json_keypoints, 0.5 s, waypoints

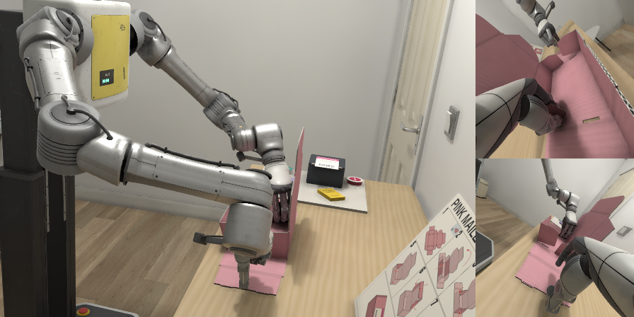R 612 -349 31, -1 27 -96, 1 96 27, 28, tips 15 20 122, 16 81 124, 6 47 80, -11 44 71. L 629 -15 20, 22 -1 -97, -37 92 -10, 0, tips 18 -45 133, 24 -59 136, 7 -58 135, -11 -57 131. Base. Camera 753 -1254 559, -19 94 -30, 97 23 9
{"right": {"points": [612.8, -380.5, 147.1, 611.5, -371.7, 25.1, 612.2, -325.5, 37.8], "thumb": [14.6, 20.0, 122.5], "index": [16.5, 81.1, 123.6], "middle": [6.3, 47.1, 80.2], "ring": [-10.9, 43.6, 71.4]}, "left": {"points": [602.4, -13.5, 137.2, 625.4, -5.8, 19.3, 632.8, -24.3, 21.2], "thumb": [17.8, -45.2, 132.6], "index": [24.4, -58.5, 135.8], "middle": [6.7, -58.1, 134.6], "ring": [-11.0, -57.2, 131.3]}, "base": [0.0, 0.0, 0.000]}

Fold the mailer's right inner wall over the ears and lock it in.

{"right": {"points": [615.4, -381.0, 141.1, 614.1, -373.0, 19.0, 614.2, -326.4, 31.6], "thumb": [14.6, 19.3, 123.1], "index": [16.5, 80.5, 123.6], "middle": [6.8, 47.1, 80.2], "ring": [-10.9, 43.2, 71.4]}, "left": {"points": [603.9, -12.2, 122.9, 625.3, -3.0, 4.8, 633.0, -21.7, 6.5], "thumb": [19.8, -66.2, 123.7], "index": [22.6, -43.8, 129.3], "middle": [5.6, -51.3, 131.3], "ring": [-11.0, -54.4, 130.3]}}
